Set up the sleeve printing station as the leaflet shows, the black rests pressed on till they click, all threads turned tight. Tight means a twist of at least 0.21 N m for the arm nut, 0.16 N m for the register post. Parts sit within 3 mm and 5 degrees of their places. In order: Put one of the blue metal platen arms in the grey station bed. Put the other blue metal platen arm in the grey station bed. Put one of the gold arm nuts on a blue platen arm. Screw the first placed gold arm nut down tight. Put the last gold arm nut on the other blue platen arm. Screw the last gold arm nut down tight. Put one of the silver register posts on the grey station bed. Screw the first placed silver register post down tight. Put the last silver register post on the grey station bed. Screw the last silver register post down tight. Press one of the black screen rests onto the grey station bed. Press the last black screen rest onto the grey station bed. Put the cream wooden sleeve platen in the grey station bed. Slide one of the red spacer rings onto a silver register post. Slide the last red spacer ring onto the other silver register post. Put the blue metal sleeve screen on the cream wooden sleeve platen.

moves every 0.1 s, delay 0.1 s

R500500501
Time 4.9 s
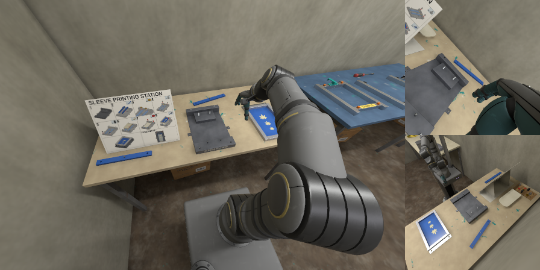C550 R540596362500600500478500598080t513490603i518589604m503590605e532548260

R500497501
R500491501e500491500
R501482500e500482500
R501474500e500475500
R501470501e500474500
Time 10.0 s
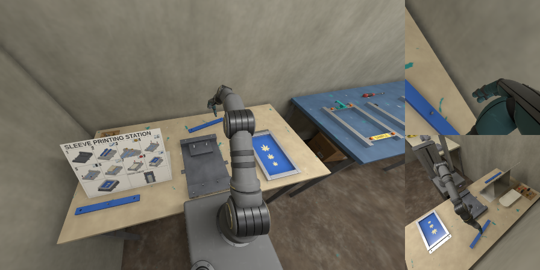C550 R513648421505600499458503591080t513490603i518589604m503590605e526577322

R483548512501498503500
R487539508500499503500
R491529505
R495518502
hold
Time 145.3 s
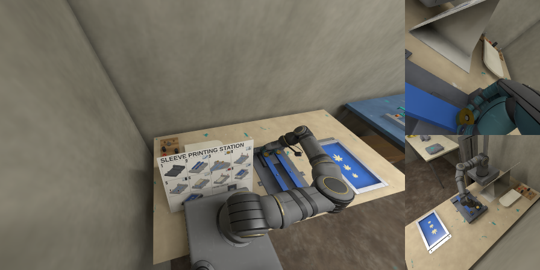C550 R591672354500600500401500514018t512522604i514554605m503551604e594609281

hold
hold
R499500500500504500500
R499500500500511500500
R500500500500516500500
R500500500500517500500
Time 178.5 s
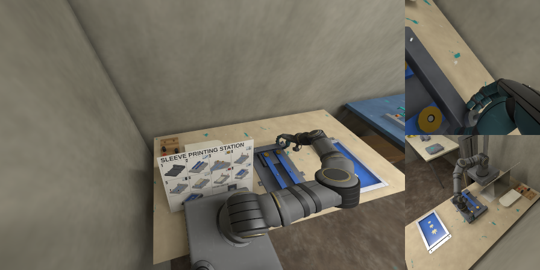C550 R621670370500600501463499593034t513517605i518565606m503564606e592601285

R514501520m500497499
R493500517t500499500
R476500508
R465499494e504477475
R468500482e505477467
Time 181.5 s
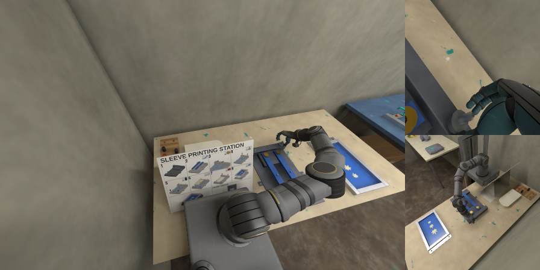C550 R617670374500600500463500593037t509512604i518561605m503561605e591600286

R491499478t505506500e504490477
R518499488t501503500e503507495
R533500501t500501500
R534500515m500499500
R524501520m500495499
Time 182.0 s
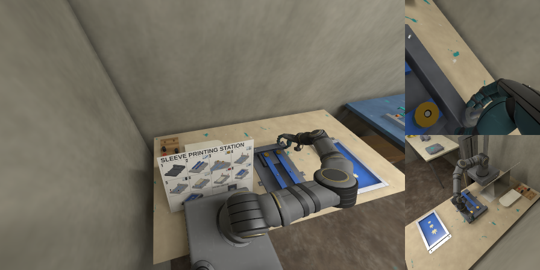C550 R622670371500600501463499593034t513517604i518566606m503563605e592603286

R504500519
R484500514
R469499501
R464499487
R474499478
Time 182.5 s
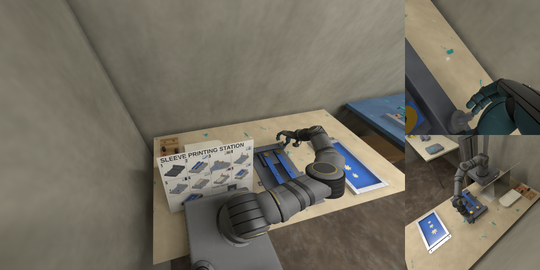C550 R618670375500600500463500593036t508513604i518562605m504561605e590603289

R491499478t506506500
R518500489t502503500
R533500502t501501500
R533500515
R524501520
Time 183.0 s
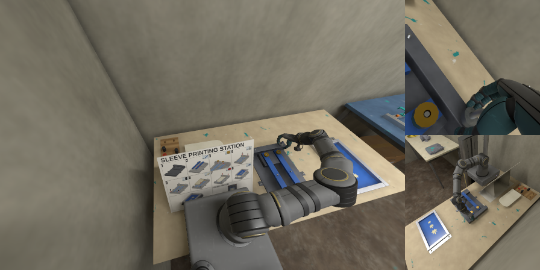C550 R621670370499600501463499593034t513517604i518565606m504564606e592600283

R504500519
R484500514
R469499500
R465499487e506477470
R474499478e506481469
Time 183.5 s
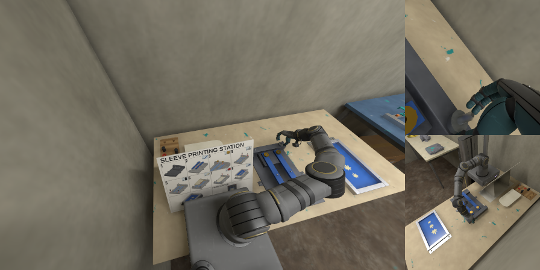C550 R618670375500600500463500593036t508513604i518562605m504561605e590603289

R491499478t505506500
R518500488t501502500
R533500502
R533500515m499499500
R524501520m499495499
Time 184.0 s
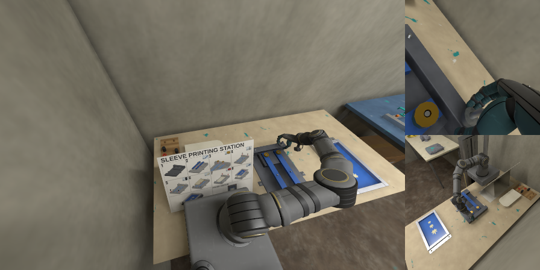C550 R621670370499600501463499593035t513517605i518565606m504565606e592600283

R504500519
R484500514
R469499500
R465499487
R474500478
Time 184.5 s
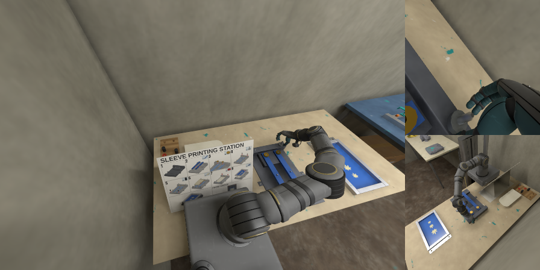C550 R618670375500600500463500593036t508513605i518562605m503561605e590603289

R491499478t506506500
R518500488t502503500
R533500502t500501500
R534500515m500499500
R525500520m500495499
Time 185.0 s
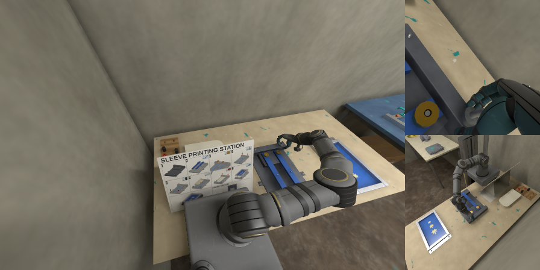C550 R621670370499600501463499593035t513517605i518565606m503564606e592600283

R513500515
hold
hold
hold
R490500504
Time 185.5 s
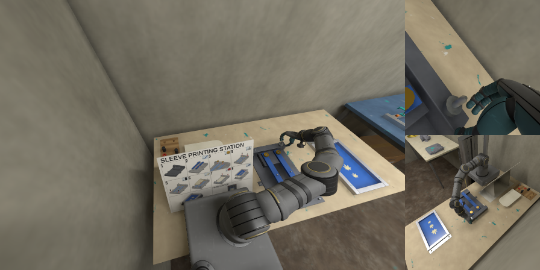C550 R626670375500600500463500593031t513517605i518562605m504561605e590606292

R480499506
R468499499
R465499488e505477470
R474500479
R491499478t506506500
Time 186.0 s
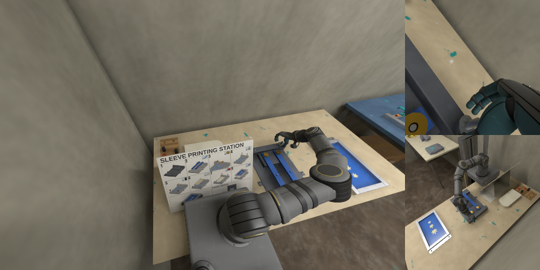C550 R615670373500600500463500593036t510513605i518561605m504561605e591600287

R518499488
R533500502t501501500
R533500515m500499500
R524500520m499495499
R503500518
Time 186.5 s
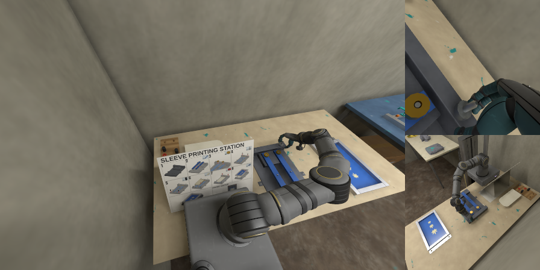C550 R624670372500600500463499593033t513517605i518564605m504562605e592603286

R484500514
R469499501m501500500
R465499488m500501500
R474500478
R491499478t506507500
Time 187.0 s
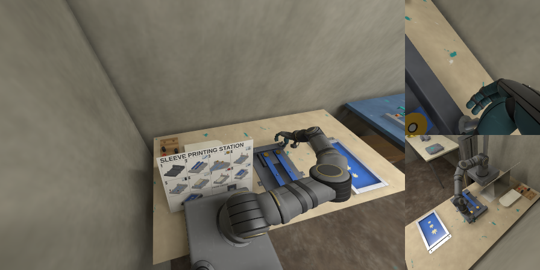C550 R615670373500600500463500593036t510513605i518562605m503562605e591601287

R518500488t502503500
R533500501t500501500
R533500515m500498500
R524500520m500495499
R503500519
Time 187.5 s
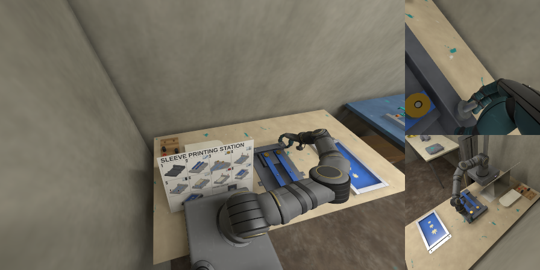C550 R624670373499600500463499593032t513518605i518563605m503562605e591605289

R484500514
R469499500e504483482
R465499487
R474499479
R491499478t506506499
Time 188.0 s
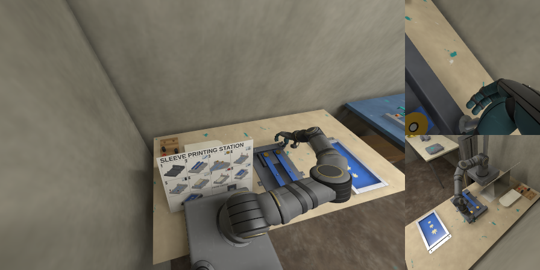C550 R615671373500600500463500593035t510513605i518562605m503561605e591601286

R518500488t502502499
R533500502
R534500515t500499500
R524500520
R503500518
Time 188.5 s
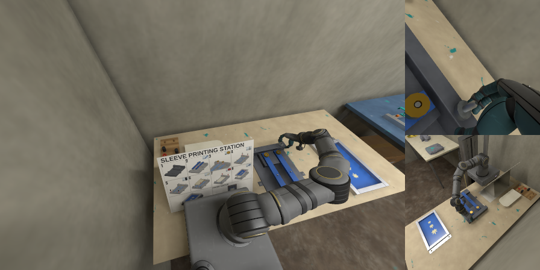C550 R625670373499600500463499593032t513517604i518563605m503562605e591605289

R484500514
R469499501
R465499488
R474500478t503503500
R491499478t505507500
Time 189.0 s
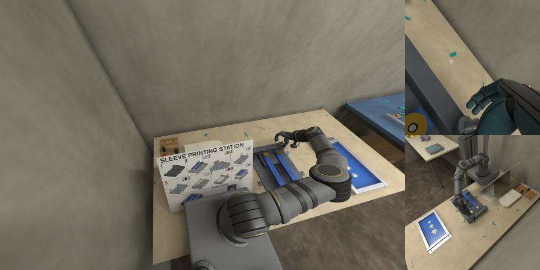C550 R615670373500600500463500593036t511513604i518562605m503561605e591601287

R518500488
R533500501t500501500
R533500514
R526500519
R514500515
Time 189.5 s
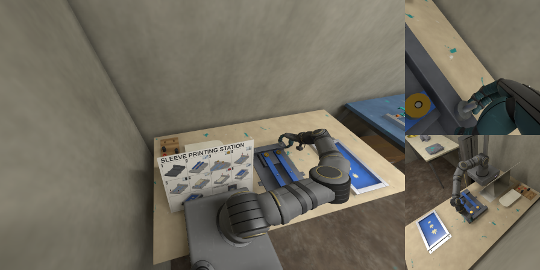C550 R624670372500600500463499593033t513517604i518564606m503562605e592603286

R504500509
R500500503
hold
hold
hold
R489499504
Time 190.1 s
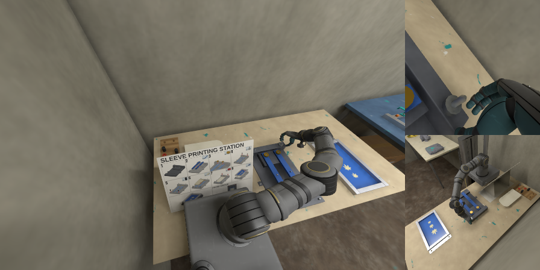C550 R626671375500600500463500593031t513517604i518562605m503561605e590607292

R478499506
R467499498e505481479
R464499487e506477469
R474499478t504502500
R491499478t506506500
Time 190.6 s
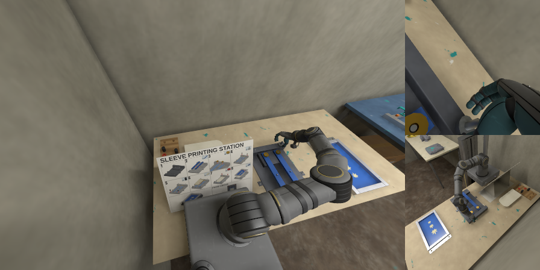C550 R614670372500600500463500593034t511515604i518561605m503561605e592599283

R518500488t502503500
R533500502t500501500
R533500515m500499500
R523500519m500494499
R502500511m500498500
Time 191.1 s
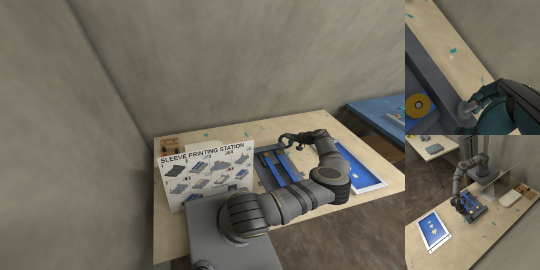C550 R624671373499600500463499593032t513517604i518563605m503562605e591605288

R483500501
R481500496
hold
hold
R499500500
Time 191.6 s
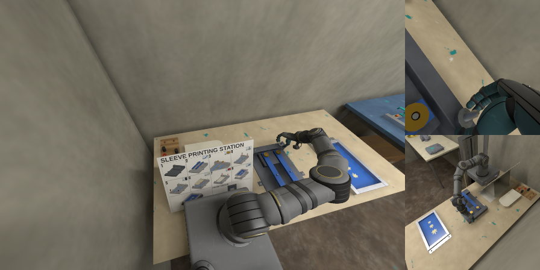C550 R620671373500600500463500593031t513517604i518562605m503561605e592602286

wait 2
Rt500502500i500497500m500497500
Rt500504500i500495500m500494500
Rt500504500
Rt500502500i500495500m500494500
Rt500499500i500495500m500494500
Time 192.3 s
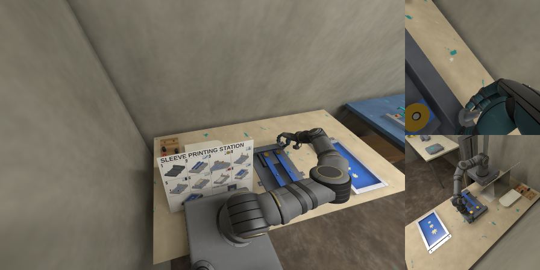C550 R620671373500600500463500593025t513519605i518557605m503556606e592602286

Ri500500499m500494500
Rt500502500i500499500m500499500
Rt502518496i499490497m500496498
Rt504533488i499480493m501491495
Rt504533486i499478491m501489494
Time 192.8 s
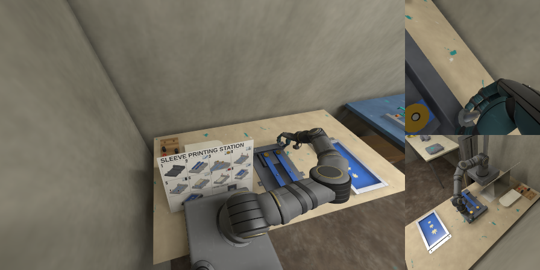C550 R619671373500600500463500593021t512521604i518555605m503553606e592602286

Rt504530487i499480492
Rt505533484i499477490m500489494
Rt506537482i500475489m500487494
Rt506538481i499474488
hold
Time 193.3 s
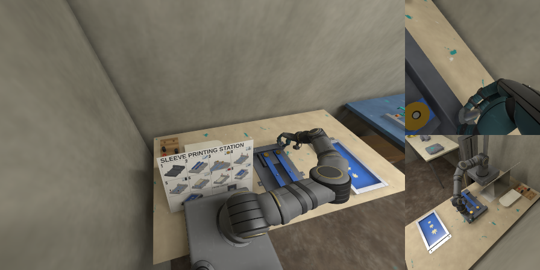C550 R619671373500600501463499593018t512522604i518554605m503551605e592602286

Rt507538480
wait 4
R499499500499501500500
R499499500499508500500
R499499500499515500500
R499499500500520499500
R499499500500522499500
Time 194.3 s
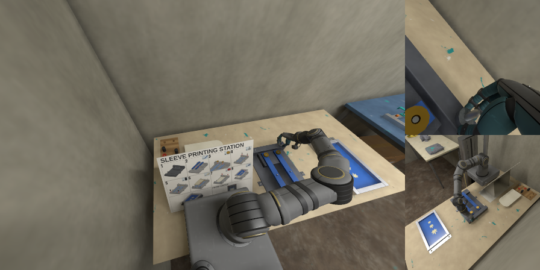C550 R619671373499600500474500597018t510522604i519554605m503551605e591598284

R500498500500522500500
R500499501499522500500
R500499501499521500500t512538480
R500499501499519499500
R500499500500515500500
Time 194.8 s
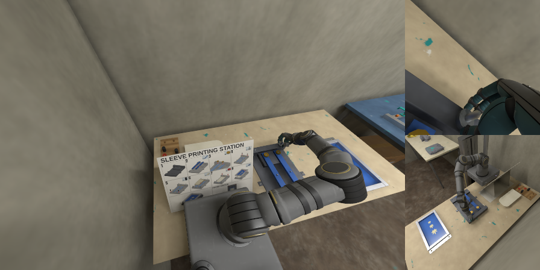C550 R619671373500600500504500600017t507523604i519553605m503552605e589590284

R500499500500511500500t515538480
R500499500500508500500
R500499501499507500500
R500499501499507500500t517538479i497475487
R500498501499507499500
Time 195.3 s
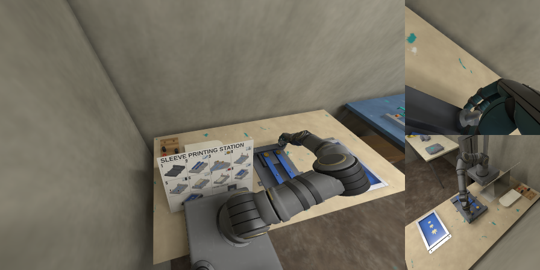C550 R620671373500600501522499598017t506523603i519553605m503551605e585584287

R499500500500499500500
Rt515538479i497473486m501492496
hold
hold
hold
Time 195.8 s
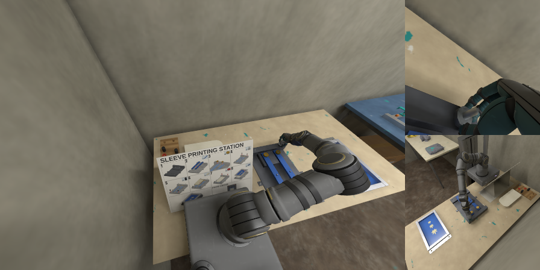C550 R620671372500600501522499597014t510524603i519554605m503548604e585584286

R499499501500500500500
hold
hold
R498499501t515537479m500494497
R499500501500500500500
hold
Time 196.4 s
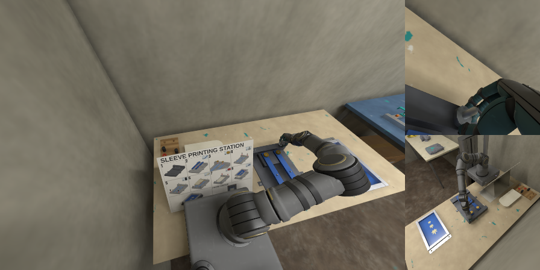C550 R621671372500600502522499597014t511524604i519554605m503547603e586585286

Rm501497499
hold
Rt512534483i498475488m501500500
Rt506517495i498488496m500499500
Rt499500500i501500500m500500499
Rt500499500i501501500m500500499
R497500501t500499500i501502500m499502500
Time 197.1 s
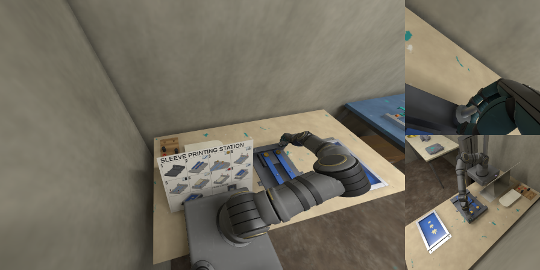C550 R621671372500600502522498598014t512523604i518555605m504545603e586585286

Rt501499499i500502500m499502500
Rt501497499i500504500m499504500
Rt501494500i499508500m500514501
Ri499509500m500517502
Rt501497501i499504500
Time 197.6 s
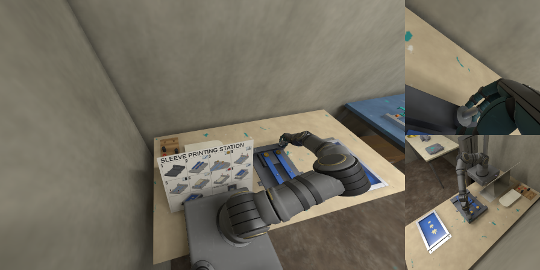C550 R621671372500600502522499597024t512518603i519560605m503551603e586585286

Rt500500501i499499500m500505501
Ri500497500m500500501
Ri500497500
Rt500501500m501498500
Rm501498500
R498500501499494500500
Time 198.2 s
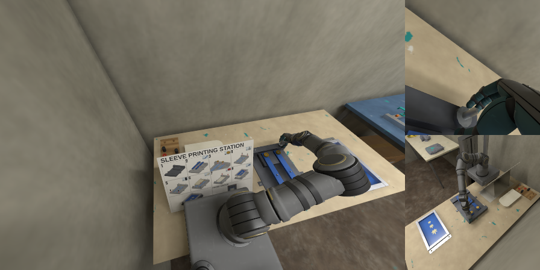C550 R621671372500600502522498597033t513516605i518562605m503562605e586585286

R496500502499485500500
R495499502499475500500
R497499501500467500500
R499499501500465500500
R499499500500466500500m500501500
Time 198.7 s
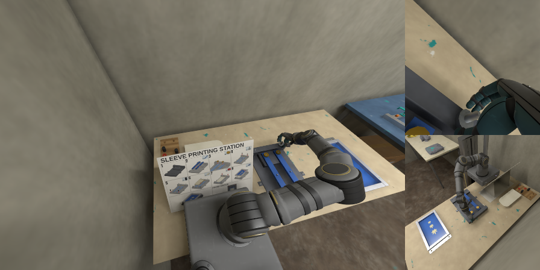C550 R619671373500600500490500599032t513517605i518561605m504561605e590593283

R499499500500475500500
R499500500
hold
hold
Rt500501500i500499500m500499500
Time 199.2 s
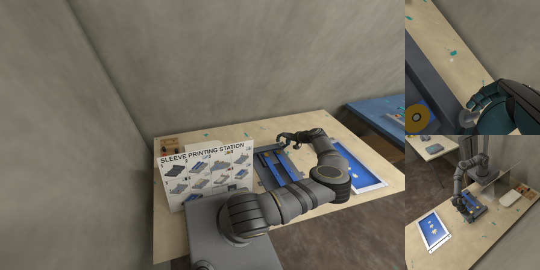C550 R619671373499600500463499593032t513517604i518561605m504562605e592602286

Rt500505500i500495500m500495500
hold
Rt500505500i500495500m500495500
Rt500499500i500495500m500495500
Ri500495500m500495500
Ri500501500m500495500
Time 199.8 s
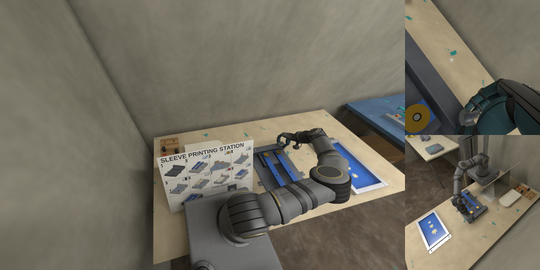C550 R619671373499600500463499593024t513519605i518556606m504555605e592602286

Rm500497500
Rt501514497i499492498m500497499
Rt502528491i499482494m500493496
Rt502527491i499482494m500492496
Rt502528489i499481492m500491495
Rt503532487i499479491m500490495
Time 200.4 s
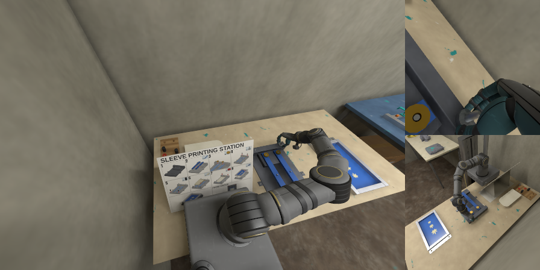C550 R619671373499600501463499593019t513521604i517554605m503552605e592602286

Rt503533485i499478490
Rt504534484i500477490m501489495
Rt504536483i499476489
Rt503539480i495475488m501490495
R499498500500505499500
R499498501500512499500m501489494
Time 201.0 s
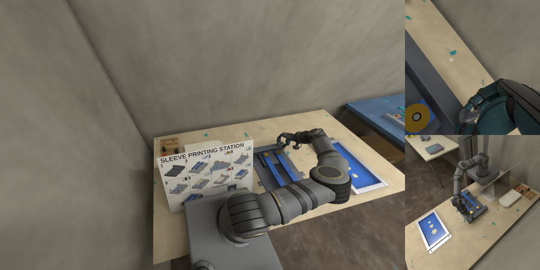C550 R619671373499600501464499593018t514522604i518553605m503551605e592602286

R499498501500516499500t504538480
R500498501500517500500
R500498501500516500500
R500498501499515499500
R501498501499515499500
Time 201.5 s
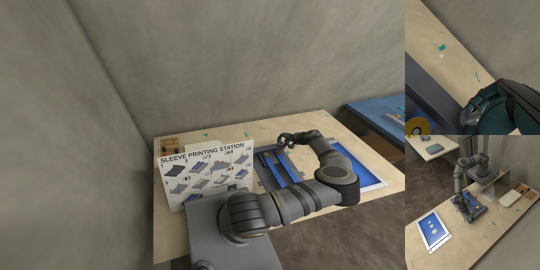C550 R619671373499600501484499599018t509522604i518552605m504552605e591596283

R501498501500515499500
R502498501500513500500t512539480m499486494
R502498500500509500500
R502498500500507500500
R500500500500500500500t516539480m501487494
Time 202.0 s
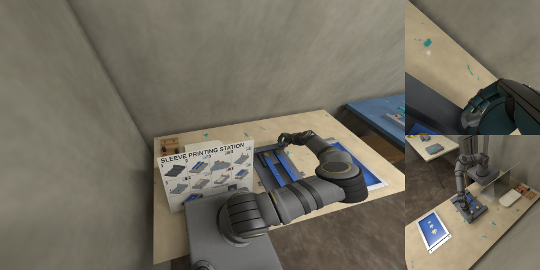C550 R619671373499600501505499600017t505522603i518551604m502553605e589589283

hold
hold
Rt517539479
hold
Rt516534485i499480491m501489496
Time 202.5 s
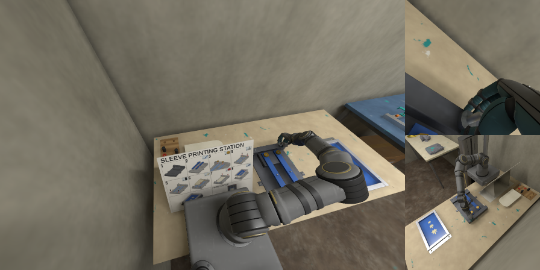C550 R619671373499600502503499600017t505522604i518551605m502553604e589590283

Rt507516496i499491497m501495498
Rt499500500i501500500m500501500
Rt500499500i501501500
Rt500499500i500501500m500502500
Rt501498500i500502500m500502500
